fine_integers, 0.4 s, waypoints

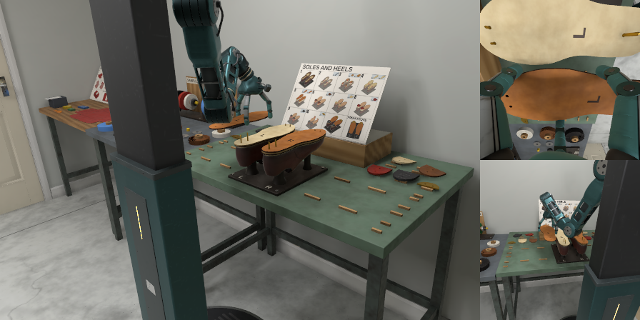R 441 186 195, -1 -1 -100, -87 49 0, 132, tips 0 -75 153, 62 36 153, -66 38 153. Base. Camera -545 -832 553, 62 70 -35, 73 -68 -6
44098,18612,19477,15824,-26990,39,13184,0,-7490,15310,6228,3596,15269,-6569,3793,15255,0,0,0

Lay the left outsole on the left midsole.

44746,16409,19505,15814,-26990,30,11661,-100,-7090,15316,5530,3597,15369,-5688,3003,15455,-16,0,1
